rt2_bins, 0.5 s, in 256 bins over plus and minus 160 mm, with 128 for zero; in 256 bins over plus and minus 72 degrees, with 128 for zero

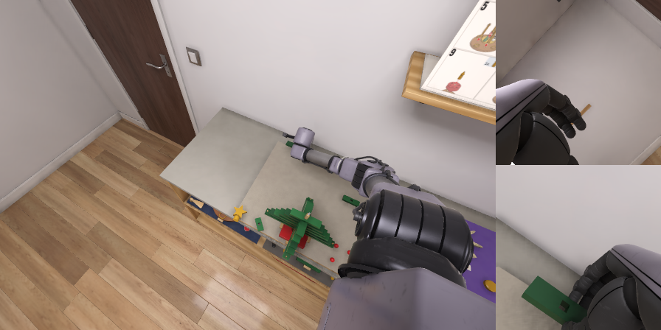R 284 -748 69, 5 0 -100, 1 -100 0, 20, tips 15 28 124, 22 63 125, 5 62 125, -12 42 56, -28 40 51. L 478 295 345, 69 8 -72, -73 12 -67, 42, tips 15 -18 124, 23 -76 125, 5 -75 125, -13 -76 122, -34 -76 109. Base. Head -60 58. Camera 194 -60 894, 27 -46 -84, -87 -50 0

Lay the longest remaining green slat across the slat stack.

0 128 128 128 128 128 128 241 128 128 128 128 128 128 128 128 128 128 128 128 128 128 128 128 128 128 128 128 128 143 128 128 128 128 128 128 128 128 128 128 128 128 128 128 128 110 145 121 128 128
